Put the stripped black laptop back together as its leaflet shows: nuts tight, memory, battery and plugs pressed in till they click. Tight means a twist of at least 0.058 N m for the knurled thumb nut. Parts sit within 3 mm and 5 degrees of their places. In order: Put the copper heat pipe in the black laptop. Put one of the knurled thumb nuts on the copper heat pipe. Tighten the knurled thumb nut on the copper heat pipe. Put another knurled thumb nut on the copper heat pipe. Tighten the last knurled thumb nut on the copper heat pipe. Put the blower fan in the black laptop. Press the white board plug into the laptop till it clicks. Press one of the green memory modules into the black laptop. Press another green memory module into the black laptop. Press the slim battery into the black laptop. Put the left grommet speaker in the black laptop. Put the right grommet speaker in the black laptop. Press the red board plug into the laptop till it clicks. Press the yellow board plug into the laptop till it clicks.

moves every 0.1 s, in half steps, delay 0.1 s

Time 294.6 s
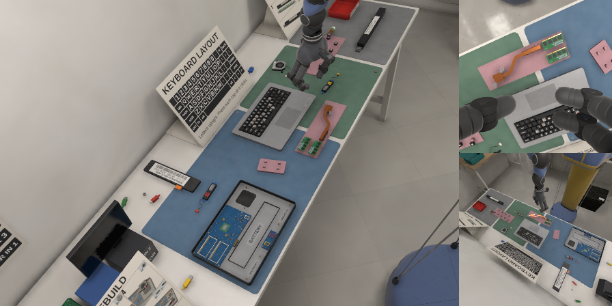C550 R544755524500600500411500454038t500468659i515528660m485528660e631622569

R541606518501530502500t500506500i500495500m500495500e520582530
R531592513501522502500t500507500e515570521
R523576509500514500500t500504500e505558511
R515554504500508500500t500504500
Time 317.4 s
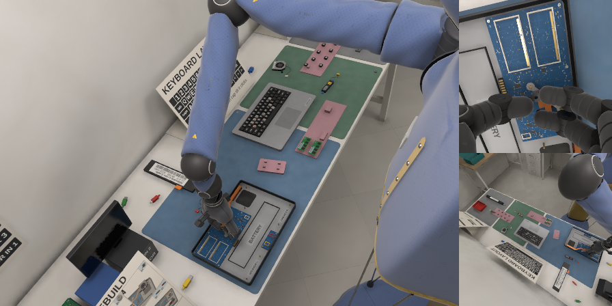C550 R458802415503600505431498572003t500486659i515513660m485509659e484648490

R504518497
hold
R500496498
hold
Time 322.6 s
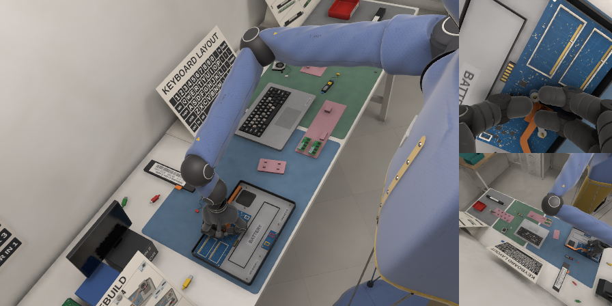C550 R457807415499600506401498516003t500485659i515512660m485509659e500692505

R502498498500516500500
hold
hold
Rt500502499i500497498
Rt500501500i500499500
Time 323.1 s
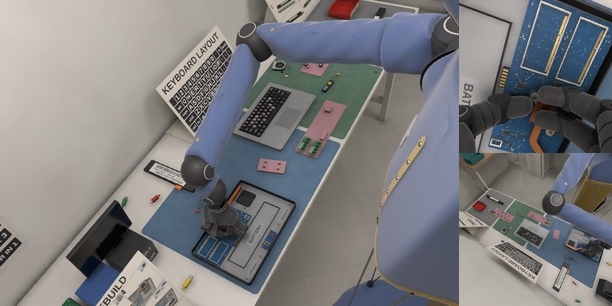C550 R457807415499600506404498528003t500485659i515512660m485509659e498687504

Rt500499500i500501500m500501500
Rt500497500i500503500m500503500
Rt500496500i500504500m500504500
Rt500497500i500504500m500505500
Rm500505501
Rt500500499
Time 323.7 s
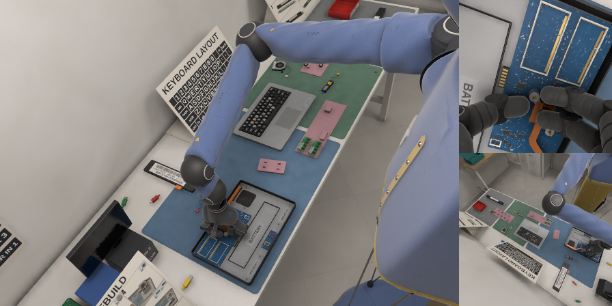C550 R457807415499600506404498528010t500481659i515515660m485513659e497687504

hold
Re496488499
R502496498500496500500e489470498
R499494496500476500500e485460495
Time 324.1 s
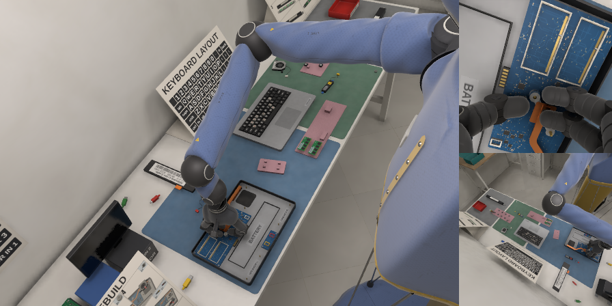C550 R457807415500600506404498528012t500481658i515517660m485516660e496684503

R497494496500452500500
R497494496500428500500e494472501
R495496497500412500500
R495498497502406500500
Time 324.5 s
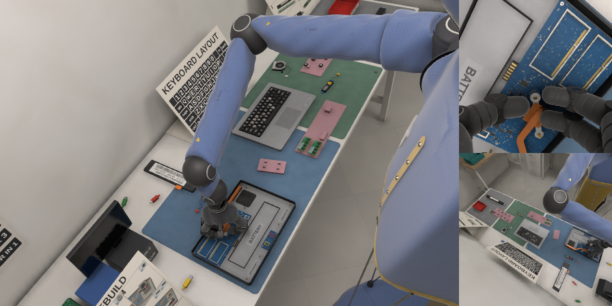C550 R456807415497600505401498485012t500481658i515517660m485516660e494677503

R497498494502408500500e494472501
R499496494500412500500
R497496494500416500500e506494511
R499498494500418500500
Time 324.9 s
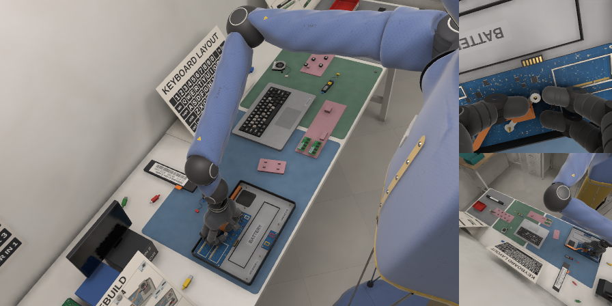C550 R455806414495600502434498425012t500481658i515517660m485516660e493672503

R501498494500414500500e498480502
R498496492500408500500
R500496492500404500500e493470495
R500496492500406500500e490466492
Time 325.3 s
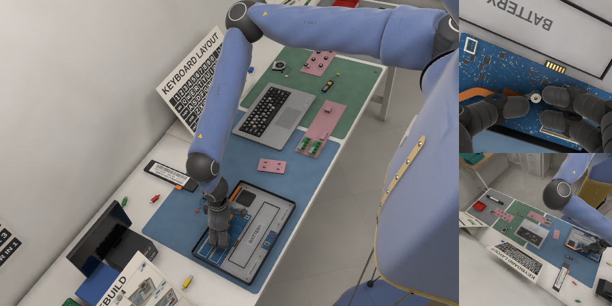C550 R455807413495600499487498401012t500481658i515517660m485516660e492668503

R503498493500406502500e490466490
R505498495500404502500
R505496495500404500500
R505496495500406500500e486464480
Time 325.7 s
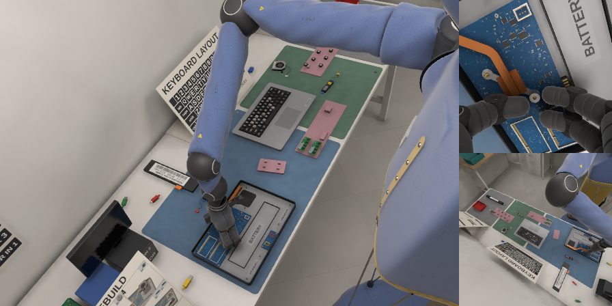C550 R455807412496600496557499418012t500481658i515517660m485516660e490660501

R505498495502404500500
R505496495502402500500
R506496497500400500500e482462471
R506498499500402500500
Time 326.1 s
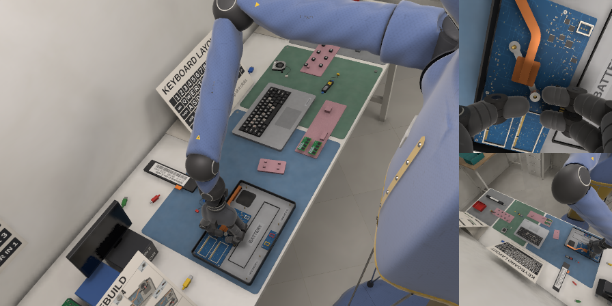C550 R456806411501600495599498488012t500481658i515517660m485516660e485650493

R506498499500400500500
R508500500500400500500e481462457
R506496501500400502500e481456453
R507496503502398502500
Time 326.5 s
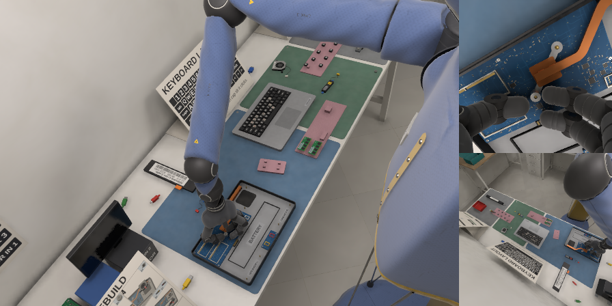C550 R458807412505600497580498560012t500481658i515517660m485516660e481640484

R503494504502396500500e479456443
R503498504502394500500
R500498502500396500500
R501498504500400500500e484466440
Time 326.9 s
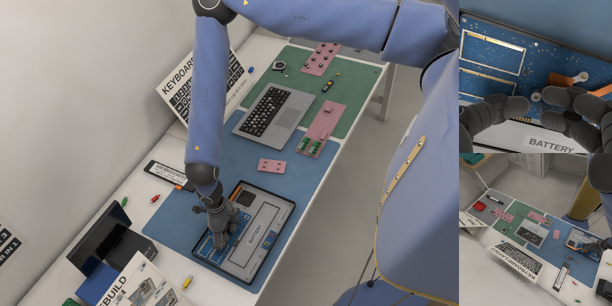C550 R458806413505600501512498599012t500481658i515517660m485516660e477631471

R501496504500402500500
R498496502500404500500e494484467
R498498502502406500500e498498492
R498498502502416502500e500502500
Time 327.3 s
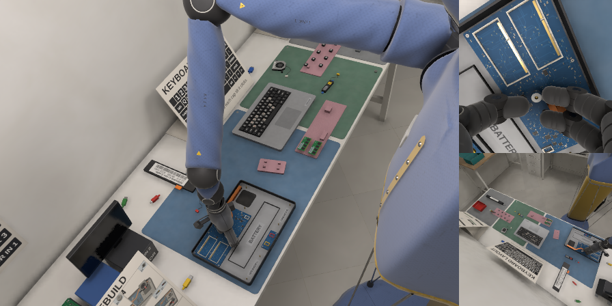C550 R458806414503600504441499580012t500481658i515517660m485516660e475625463

R498496500500432502500e500502502
R500500498500456500500e500510508
R500502498500482500500e501518518
Re501522518
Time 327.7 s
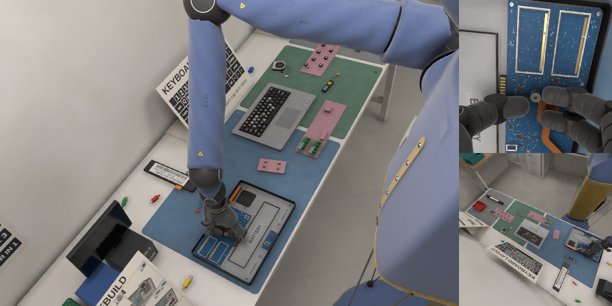C550 R457806415501600505412498547012t500481658i515517660m485516660e475626464

hold
hold
hold
hold
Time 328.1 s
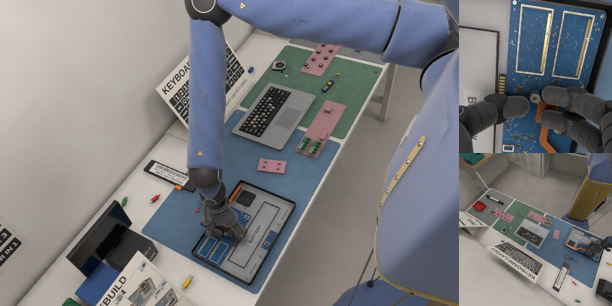C550 R457807415501600505412498547012t500481658i515517660m485516660e475627466

hold
Re502512512
R502498500e504518522
R502498502e503514516
Re501508506
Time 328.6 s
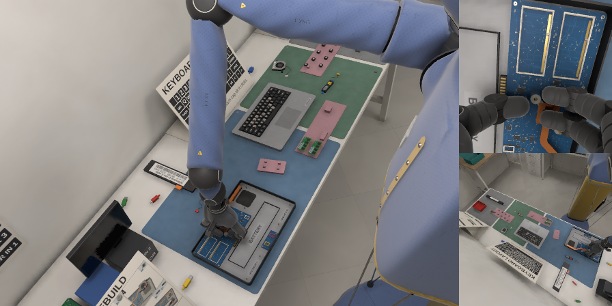C550 R457807415501600505412498547012t500481658i515517660m485516660e476629468

hold
hold
Rt500505500i500495500m500496500
Rt500506500m500495500
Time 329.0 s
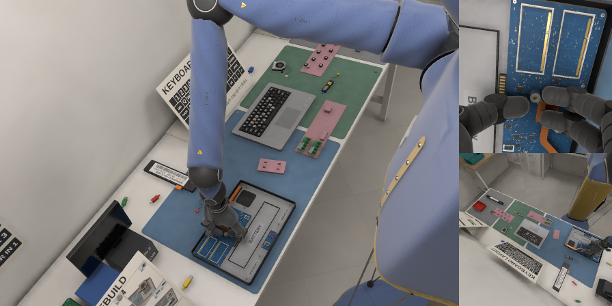C550 R457807415501600505412498547012t500481658i515517660m485516660e476629468

Ri500495500
Rt500501500i500494499m500495500
Rt500499500i500499499m500495500
Rm500495500
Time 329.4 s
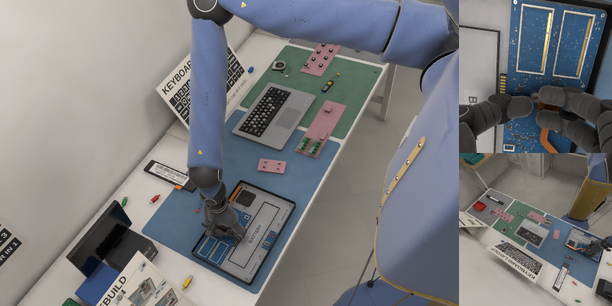C550 R457807415501600505412498547004t500485659i515512661m485510660e476629468

Rt500502498i500498498m500500499
Rt500504498i500496498m500501499
R502498498500504500500e502510510
R502498498500522500500e512544549
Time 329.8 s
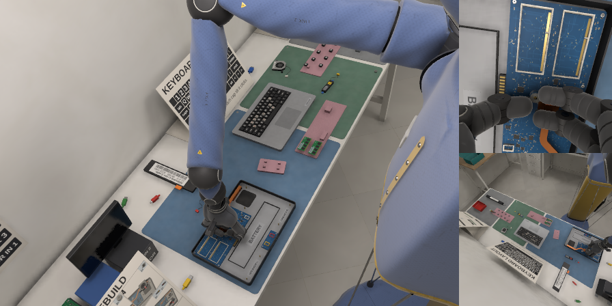C550 R457807415501600505412498547003t500485659i515512660m485508659e476629468

R504498497500546500500e522578581
R504498497500574500500m500499500e522576573
R504498497500592500500i500495498
R503500493500600500500
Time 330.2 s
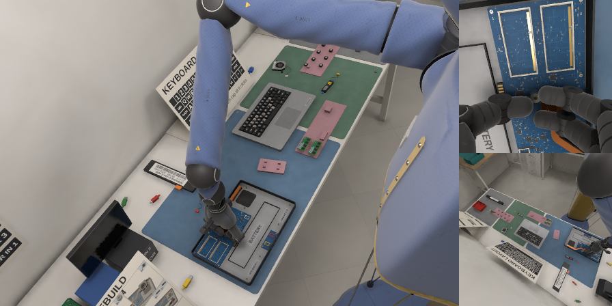C550 R458807415503600504440499580003t500485659i515512661m485509659e481644484

R503500493500600500500
R503498493500600500500
R501500494500600500500
R501500494500600500500e518542531
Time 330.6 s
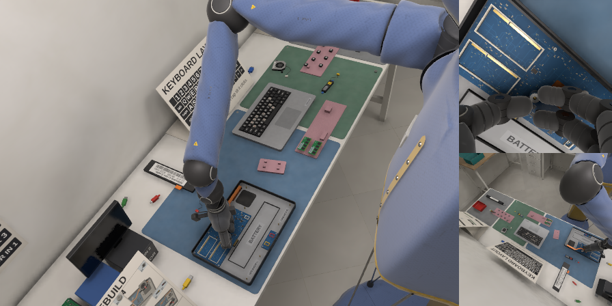C550 R458807413505600501513498599002t500485659i515512661m485508659e485654493

R499500494500600500500
R497500494500600500500
R497498494500600500500
R497498494498600500500e524546528
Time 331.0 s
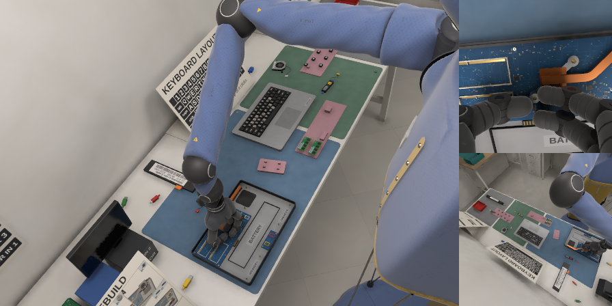C550 R458807412504600497578498562002t500485659i515511661m485508659e490664500

R495498495498600500500
R495498497500598500500
R495500497500598500500e520540519
R496500499500596500500
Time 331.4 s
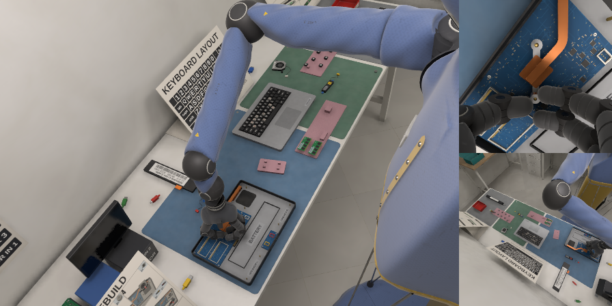C550 R457807412501600495600498490002t500485659i515512661m485508659e494672505

R496498499500592500500e517532515
R496498499500586500500e512524510
R496500499498582500500e507510507
R496498501500586500500
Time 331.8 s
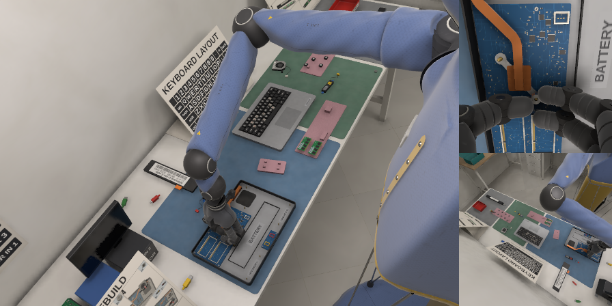C550 R456807412498600495576498435001t500486659i515512661m485508659e497677507

R496498501500592500500
R496498501500594502500e511532504
R498498500500592502500
R498498500500592500500e506524499
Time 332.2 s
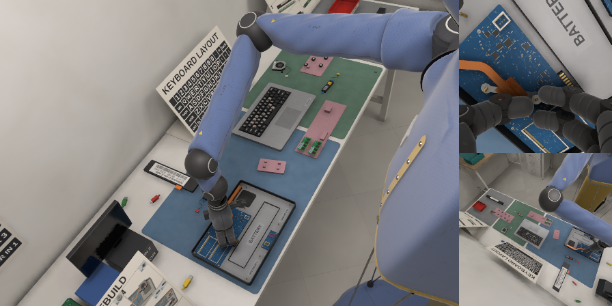C550 R455807413495600498507498400001t500486658i515512661m485508659e499684508

R498500502500590500500
R498500502500590500500
R498498502500592500500e503522495
R501498504500592500500
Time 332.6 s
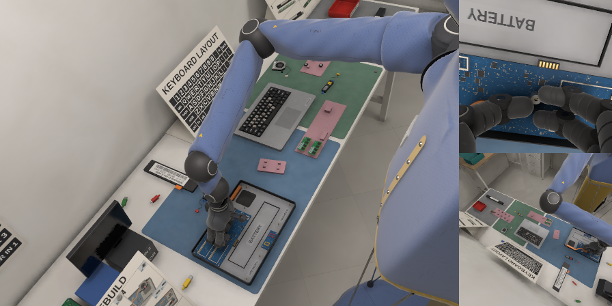C550 R455807414495600501449498414001t500486658i515512661m485508659e500688507

R501500504500592500500
R503500504500592500500e503522493
R505500503500590500500
R504500501500578500500e488482492
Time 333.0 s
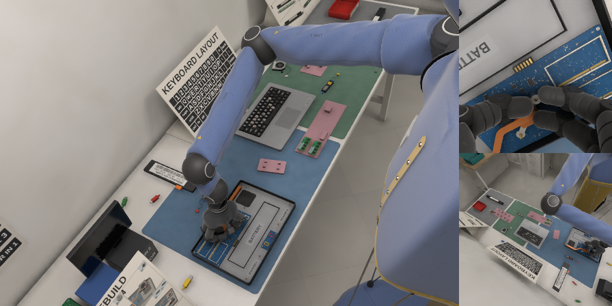C550 R456807414497600504405498468001t500486658i515512661m485508659e501693506

R504498501502560500500e471442489
R502498502502534500500e478452492
hold
hold
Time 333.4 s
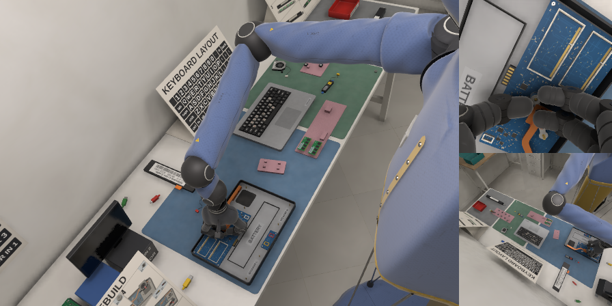C550 R457807415499600506401498514001t500486658i515512661m485508659e497686503

hold
Rt500501500i500497499
Rt500501500i500499500
Rt500499500i500501500m500502500
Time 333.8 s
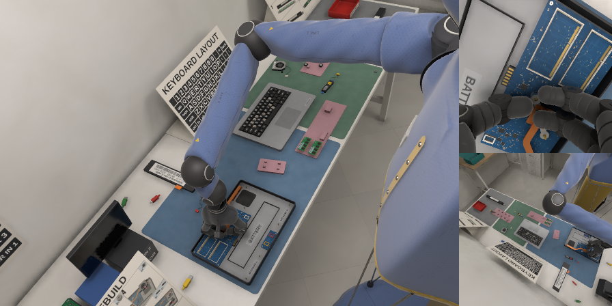C550 R457807415499600505401498514001t500486658i515512661m485508659e497686503

Rt500497500i500503500m500503500
Rt500495500i500504500m500505500
Rt500497500i500504500m500505500
R501498496500500500500m500505501
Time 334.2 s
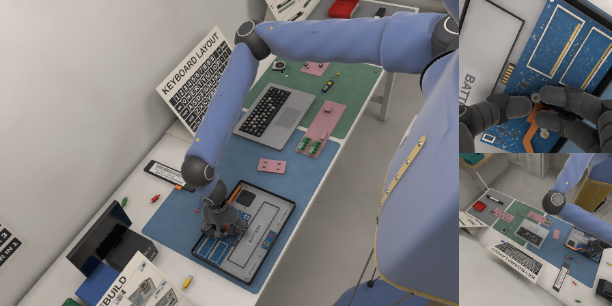C550 R457807415499600506401498514008t500482659i515515661m485511659e497686504

Ri500501499m500504501
Re498494500
R502494498e494482499
R500494498500488500500e487464496
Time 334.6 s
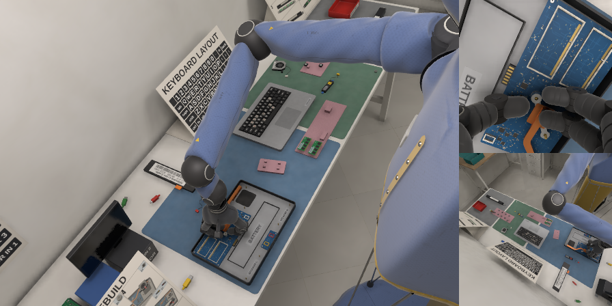C550 R457807415499600506401498514012t500482659i515516660m485516660e496685504

R498494498500466500500e487460496
R496494499500444500500
R496496499500422500500e496474503
R496498499500410500500
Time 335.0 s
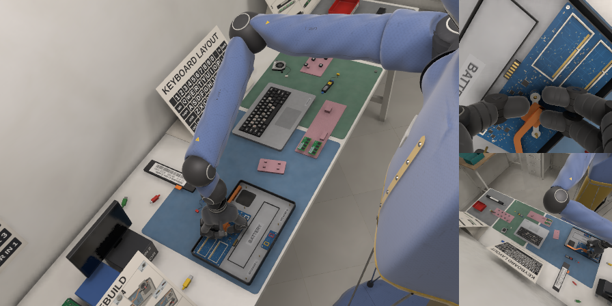C550 R456807415497600505402498482012t500482659i515516660m485516660e494676503

R497498494500412500500
R499498494500416500500
R499496494500416500500
R498498492500414500500
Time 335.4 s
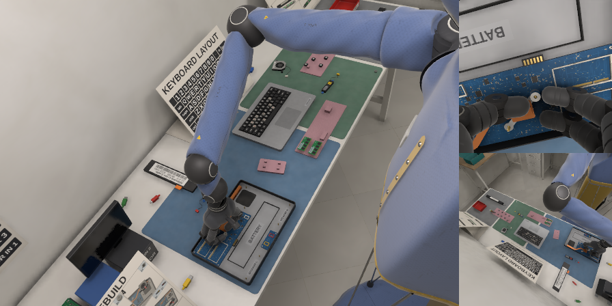C550 R455807415495600502435498424012t500482659i515516660m485516660e493671503

R498498492500412502500
R501498494502408502500
R501496494502404500500e493470497
R503498493500404500500
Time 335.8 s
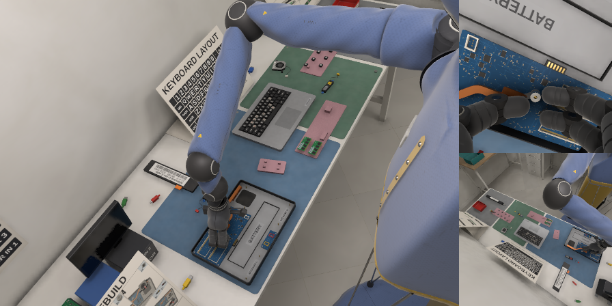C550 R455807413495600499499499400012t500482659i515516660m485516660e491665502

R501496494500406500500e490464490
R503498493500406500500
R503496495500404500500
R507498495500404500500e486464480
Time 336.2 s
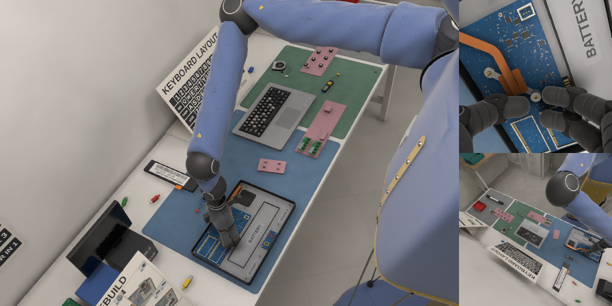C550 R455806412497600496559498419012t500482659i515516660m485516660e490659500

R505496495500402500500e481460475
R507498497502400500500
R507498497502402500500e482464469
R506496499500402500500e481460463
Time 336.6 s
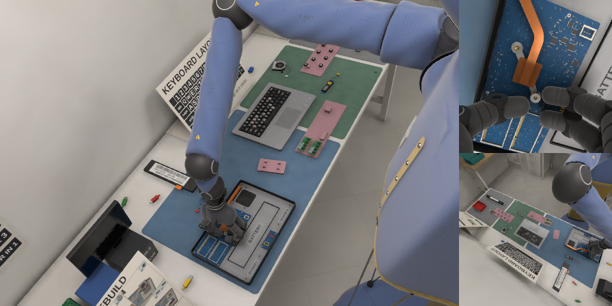C550 R456807412501600495598498482012t500482659i515516660m485516660e486651495

R506496499500400500500
R506498501500400500500e479458455
R506500501500400500500
R502496502500398502500
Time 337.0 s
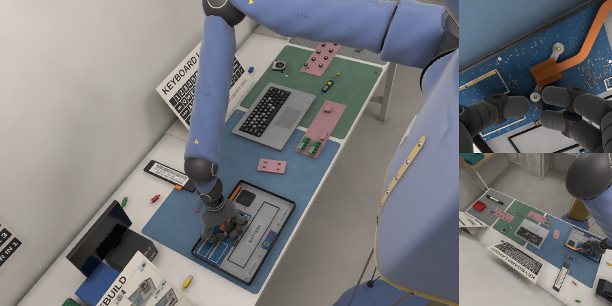C550 R458807413505600497578498563012t500482659i515516660m485516660e480639482

R505498503500396500500e481462443
R503496504502396500500
R503496504502396502500
R501496504500400500500
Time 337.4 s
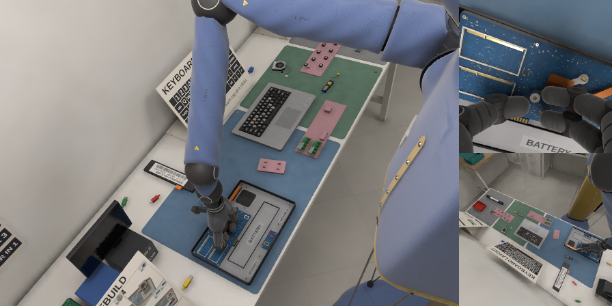C550 R458807414505600502509498600012t500482659i515516660m485516660e476629470

R499498504500404500500
R498498502500404500500e495488476
R498498502500406500500e500502500
R498498502502418500500e502522522
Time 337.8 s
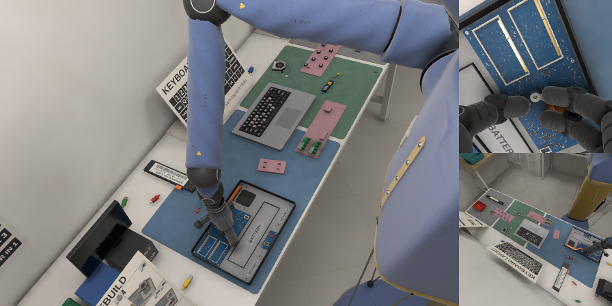C550 R458807415503600504438499579012t500482659i515516660m485516660e475626464

R498498500502436502500e507540546
R498500500500460502500e509542547
R500502500500484500500e506536531
hold
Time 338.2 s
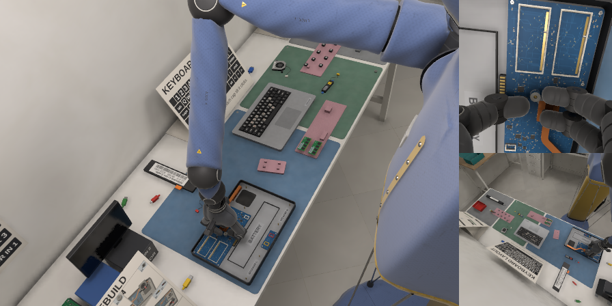C550 R457807416501600505412498547012t500482659i515516660m485516660e477632472

R501500496
hold
hold
Rt500502500i500498500m500499500
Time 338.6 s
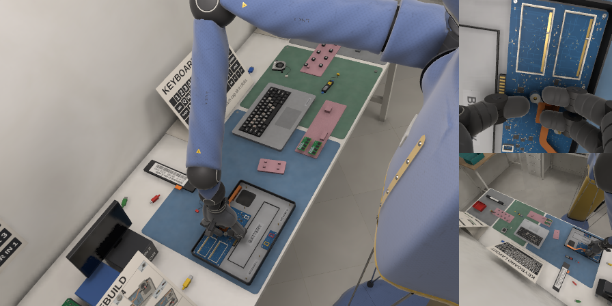C550 R457807415501600505412498547012t500482659i515516660m485516660e477633472

Rt500506500i500495500m500495500
hold
Rt500505500i500495500m500495500
Rt500499500i500498500m500495500
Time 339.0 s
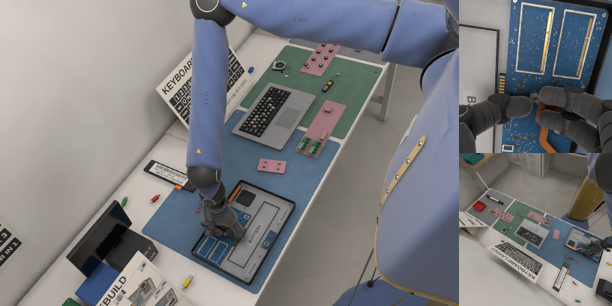C550 R457807416501600505412498547004t500485659i515513660m485512660e477633473

Ri500500499m500495500
Rt500502498i500498498m500500499
Rt500504498i500497499m500500499
Rt500505498i500496499
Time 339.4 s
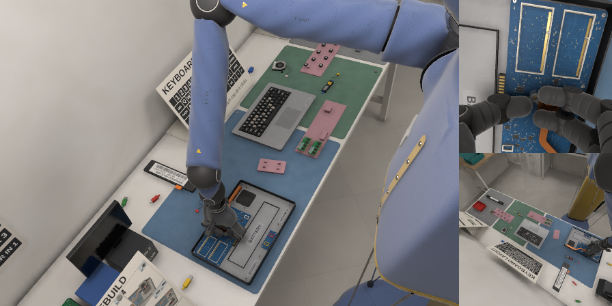C550 R457807416501600505412498547003t500485659i515512660m485508659e477633473

R502498498500518500500e512536539
R503498495500542500500e526578581
R504498499500566500500e527582576
R504498497500588500500t500503498
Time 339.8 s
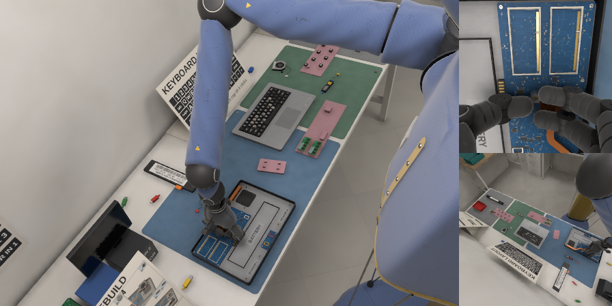C550 R457807415503600504429499571002t500486659i515512661m485509659e481644485

R505500495500598500500
R503500493500602500500
R503500493500602500500
R501500494500602500500
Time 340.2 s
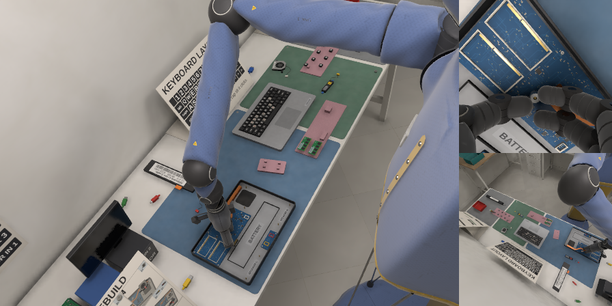C550 R458807414505600502498499600002t500485659i515512661m485509659e485655493

R501500494500600500500
R499498494500600500500e519542527
R499500494500600500500
R497500494500600500500
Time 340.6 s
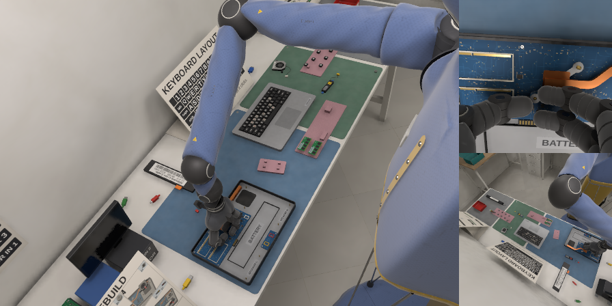C550 R457807413505600498569498572002t500485659i515512661m485509659e490664500

R499498494500600500500i500497498e524542528
R497498496498600500500
R497498496498598500500t500504498i500496498m500499500
R497498496500594500500e520534519
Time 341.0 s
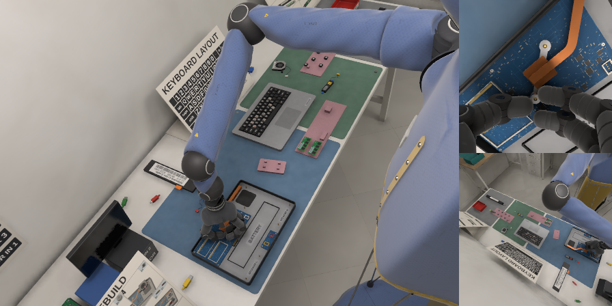C550 R457807412502600495599499514002t500486659i515512661m485509659e494671504

R497498496500588498500e512522510
R497500496500584500500e507512507
R498500498500586500500
R496498499500592500500
